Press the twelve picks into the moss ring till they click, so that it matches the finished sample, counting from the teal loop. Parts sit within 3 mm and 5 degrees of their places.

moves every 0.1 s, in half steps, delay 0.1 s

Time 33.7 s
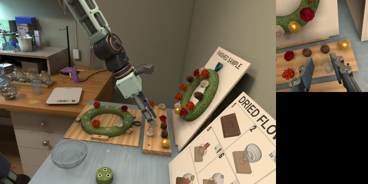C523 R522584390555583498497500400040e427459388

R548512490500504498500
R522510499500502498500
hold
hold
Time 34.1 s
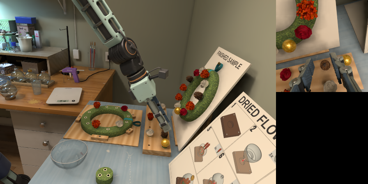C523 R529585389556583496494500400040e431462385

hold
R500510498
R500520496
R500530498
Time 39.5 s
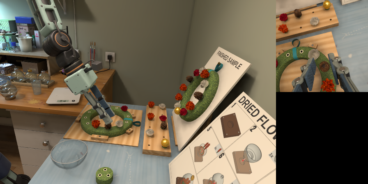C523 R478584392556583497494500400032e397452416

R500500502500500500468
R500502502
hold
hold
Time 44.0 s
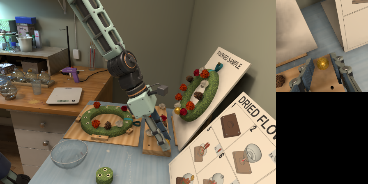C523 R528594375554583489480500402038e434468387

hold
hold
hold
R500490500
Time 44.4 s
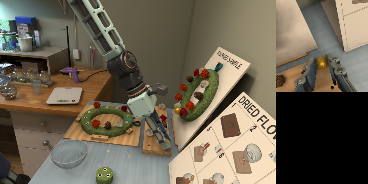C523 R528594375554583489480500402025e434468387

R500474500
R488456505
R469442514
R445444525
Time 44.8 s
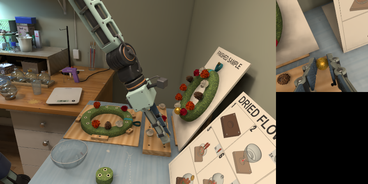C523 R525585377554583489480500402025e429460385

R424460534
R410480541
R406492543
R406498543
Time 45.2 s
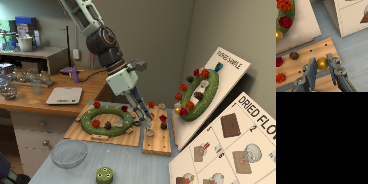C523 R506579385554583490480500402025e414452398

R406500545
R404502545
R404502543
R406502541
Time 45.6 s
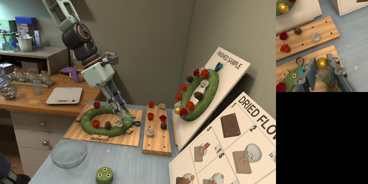C523 R485579395554583489480500402025e396450414

R408502543
R408504543
R410506541
R424510534
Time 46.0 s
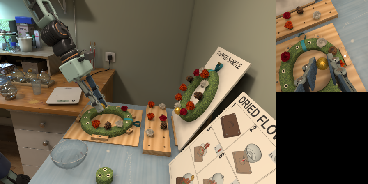C523 R465579404554583489480500402025e376450423

R445514525
R469512516
R488506507
hold
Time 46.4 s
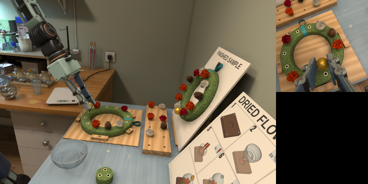C523 R457581407554583489480500402025e369452426

hold
hold
R488504507
R476510509
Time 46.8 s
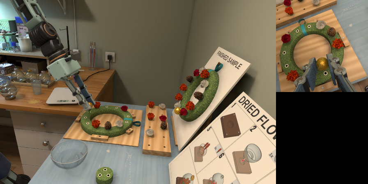C523 R457582408554584489480500402025e368452426

R478518509
R486526507
R494530502
R498530502
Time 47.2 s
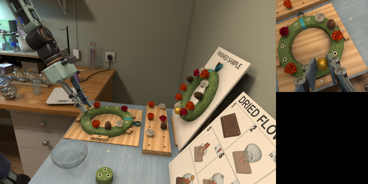C523 R453587409554583489480500402025e365457432

R500528500
R500528500
R498526500
R498524500
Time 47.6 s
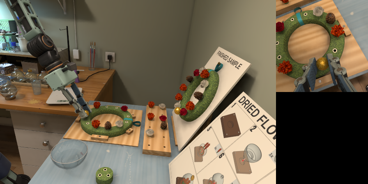C523 R453591409555583489480501402025e366463437

R500524500
R500522500498498504500
hold
hold
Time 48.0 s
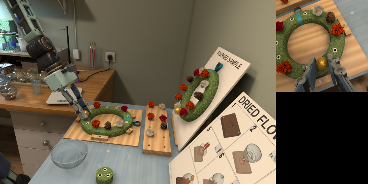C523 R453592409555583489480501402024e366465438

R500510500
R500504500500498504510
R498504500500498504509
R498502500500500502500
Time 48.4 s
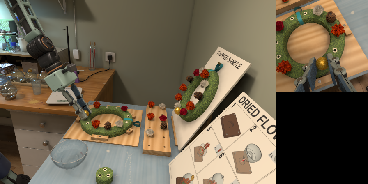C523 R453592409554583490481500402030e367464437

R500502500
R500498498
R500480498
R502456500500500500506
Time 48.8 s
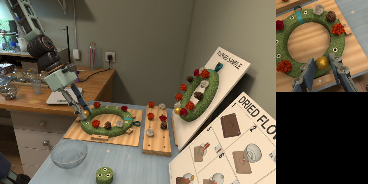C523 R453591409554584489480500402034e367462435

R508430502500502500500
R522418503500504500500
R552428505500506500500
R580452506498508500500
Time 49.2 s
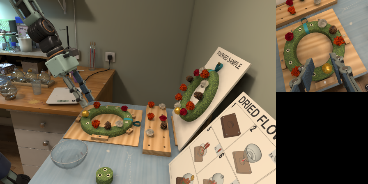C523 R459575410553584488478500402039e369446419

R599474509498508500500
R603488509500506500500
R603496509502506498500
R603500509502506498500
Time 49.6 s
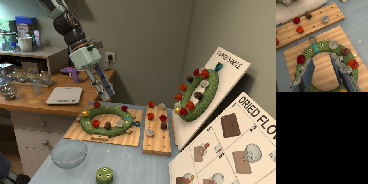C523 R478572411552584485473499404039e382446415

R603500511500506498500e576528498
R605500509500506500500e574534498
R601502511502506500500e572536494
R603502511502506498500
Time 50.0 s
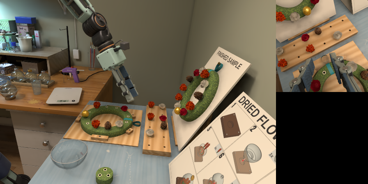C523 R503572414551584482467499405039e404454413

R601508509500506498500
R599518509500504498500
R588536508502504498500
R570552506502506498500
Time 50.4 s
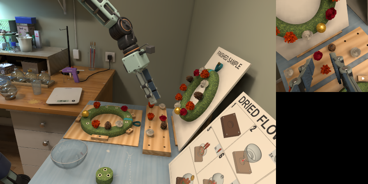C523 R524576415551584479463499407039e420466412

R544554506
R518544505500502498500
R504524500
hold
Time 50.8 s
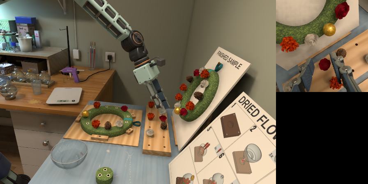C523 R531585416550584478461499408039e426475413

hold
hold
R502510500
R504522498
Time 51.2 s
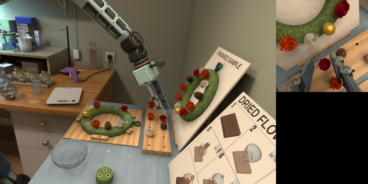C523 R531586416551583478461500408039e426476414

R504534498
R502538500
R500528500
R500516500
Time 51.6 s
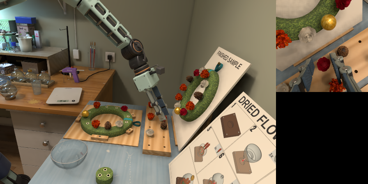C523 R531593416551583478461500408039e428481415

hold
hold
hold
R498500500500500500486
hold
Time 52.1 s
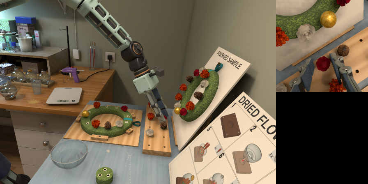C523 R531593416551583478461500408039e428481415

R500500500
hold
R500492500
R500474500
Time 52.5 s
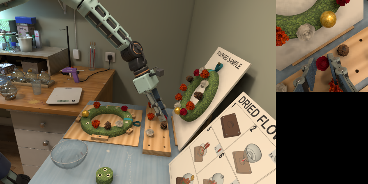C523 R531593416551583478461500408028e428481415

R492452496
R480432493
R455430490
R431444483e438430501
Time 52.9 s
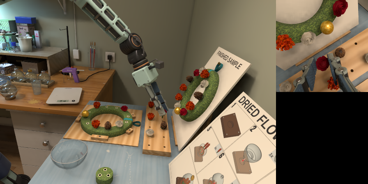C523 R528582415551583478461500408028e422469413

R413466478
R407482475
R402492471
R403498473
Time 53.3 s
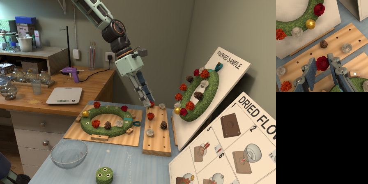C523 R509575410551583479461500408028e407457414

R403502475
R403502473
R403502473
R403502475
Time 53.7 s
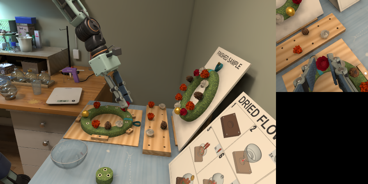C523 R487575404551583479461501408028e391450417

R407508475
R411516474
R425524480
R451530486
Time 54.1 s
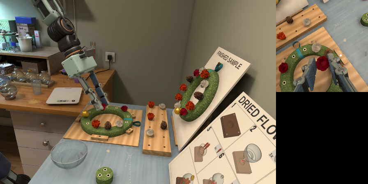C523 R469577399551583479461501408028e380449420

R478526493
R492514496
hold
hold
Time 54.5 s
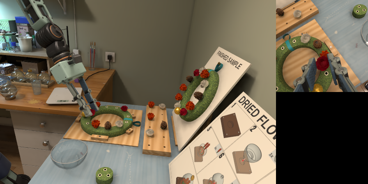C523 R462582397551583478461500408028e376453425

hold
R490504508
R479508513
R479516511
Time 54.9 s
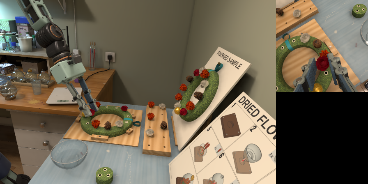C523 R460582398551583478461500408028e374453426

R486524507
R494530502
R498528502
R498526500500500500500
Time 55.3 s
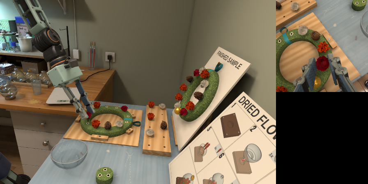C523 R458587400551583478461500408028e373459432

R498522500500500500508
R500514500
hold
hold
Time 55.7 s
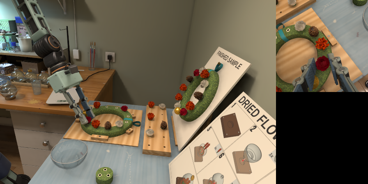C523 R458591400551583478461500408036e374462435

R500496500
R500478500
R500462500
R502468498
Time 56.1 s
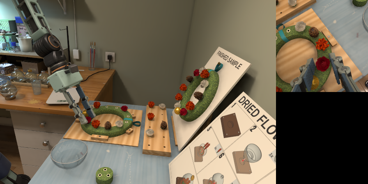C523 R458588400551583478461500408036e373457431

R506484498
R506494500
hold
hold
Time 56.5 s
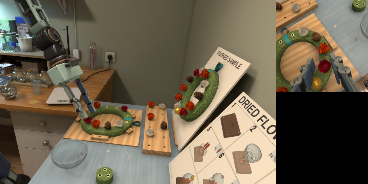C523 R459585399551583478461500408036e373455429

R500500500500500500464
R500502500
hold
hold
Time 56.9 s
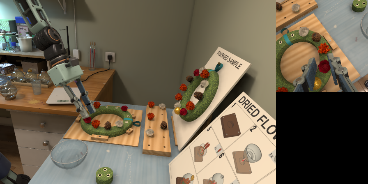C523 R459585399551583478461500408016e373455429

hold
hold
R500502500
R500508500
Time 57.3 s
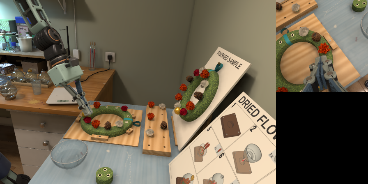C523 R459585399551583478461500408000e373456429

R500514500
R500516500
R500516500
R500520500
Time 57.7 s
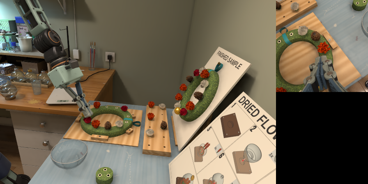C523 R458587399551583478461500408000e374457431

R500522500
hold
hold
R500506500
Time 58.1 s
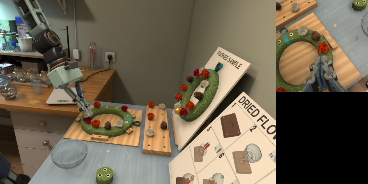C523 R458587399552583478460501408000e373458432

R504490500
R520480497
R540478492500502500540
R564486491
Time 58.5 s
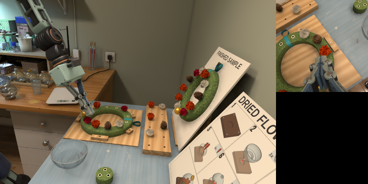C523 R463584398551583478460500408000e377455427

R579492488500504498500
R587496486
R589496485500504500500
R589498485
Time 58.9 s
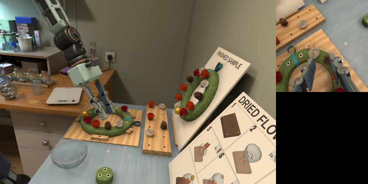C523 R481583396550583476458499409040e393455421

R589498485500502498500e567514475
R587500486500502498500e563520477
R587502488502502498500e565520471
R589504485502502498500
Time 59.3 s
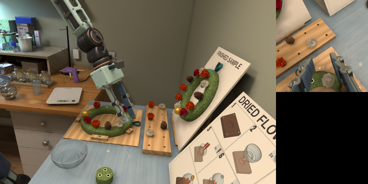C523 R501583392550583475456499410040e408458415

R585506486500502498500
R566510489500502498500
R544512494
R522508497
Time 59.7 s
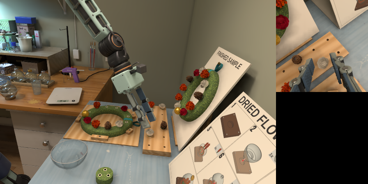C523 R515584390550582474454500411040e418463410

R506502500500500500500
R500500500
hold
R500502500
R498510500
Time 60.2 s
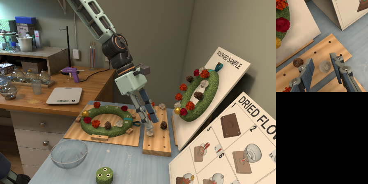C523 R516585390550583474454500411040e420464409

R496520500
R496532502
R498538502
R500530500
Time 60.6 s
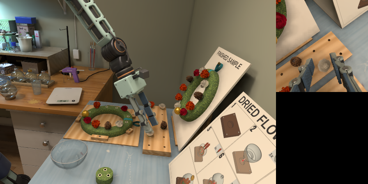C523 R516590390550583474454500411040e422469412

R500516500
R500506500
hold
hold
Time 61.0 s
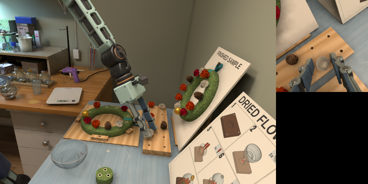C523 R516593390550582474454500411040e422470413

R500500500500500500486
hold
hold
hold
R500496500
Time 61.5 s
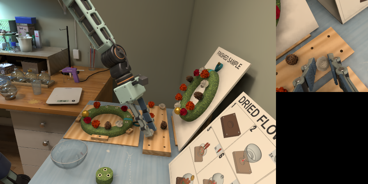C523 R516593390550582474454500411028e422470413

R500482500
R498464502500500500497
R487448517
R474442535
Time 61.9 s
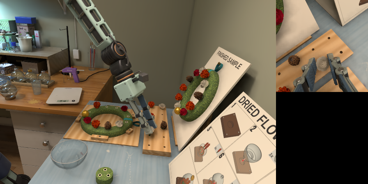C523 R516589390550582474454500411028e421467411

R461454556
R451476569
R448494575e448496547
R450502571
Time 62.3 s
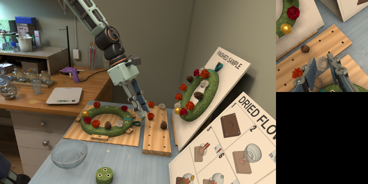C523 R508580401550582474455500411028e411460414

R459508558
R474510539
R487508521
hold
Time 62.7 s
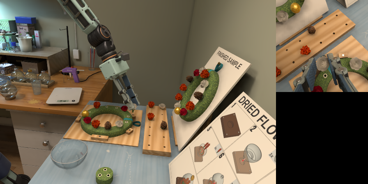C523 R499581414550582474454500411028e403461422

R500500500
hold
R498500500
R490504506
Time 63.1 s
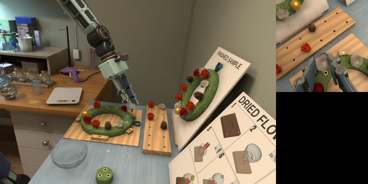C523 R498581414550582474454500411028e403461422

R485508513
R485516511
R488524507
R494528504
